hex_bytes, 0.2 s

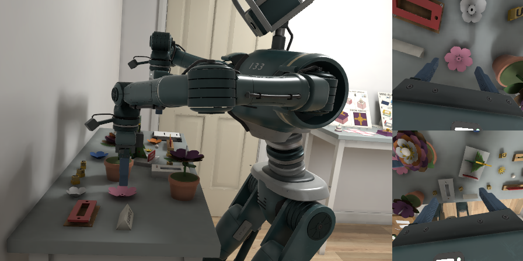R -114 161 1112, 0 100 0, -26 0 97, 98. L -160 306 853, 1 100 -1, -21 1 98, 86. Base. Camera 367, 2 20 98, 100 -9 0

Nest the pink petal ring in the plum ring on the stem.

8008008008008008001C9806812826800800800371800800800
